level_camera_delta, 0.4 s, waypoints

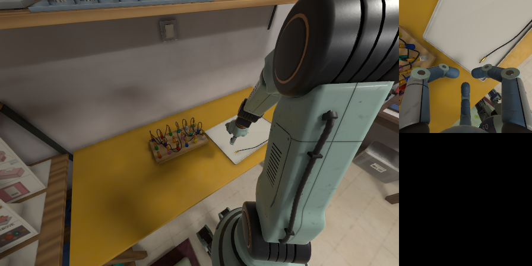R 183 557 465, -2 95 30, 62 25 -74, 26, tips 0 -21 133, 18 11 133, -18 11 133. Base. Head -34 49. Camera 713, 0 75 66, 100 0 0

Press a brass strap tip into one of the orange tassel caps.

R553605495460523512501t500499500i500500500m500500500 B500500500 E500500
